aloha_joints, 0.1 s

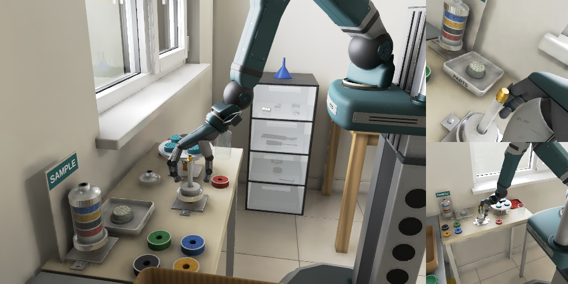R joints -33 43 119 -23 28, 493 320 888, -6 30 -95, 98 20 1, 57, tips 15 11 125, 21 83 126, 4 83 126. Torso joints 701. Base. Camera 281 1068 1281, 19 -91 -36, -98 -21 1
[-0.582, 0.749, 2.083, -0.403, 0.489, 0.59, 0.015, 0.011, 0.125, 0.021, 0.083, 0.126, 0.004, 0.083, 0.126, 0.701, 0.000, 0.000, 0.000]

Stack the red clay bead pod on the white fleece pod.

[-0.552, 0.672, 2.161, -0.386, 0.375, 0.59, 0.016, 0.011, 0.125, 0.021, 0.083, 0.126, 0.004, 0.083, 0.126, 0.701, 0.000, 0.000, 0.000]
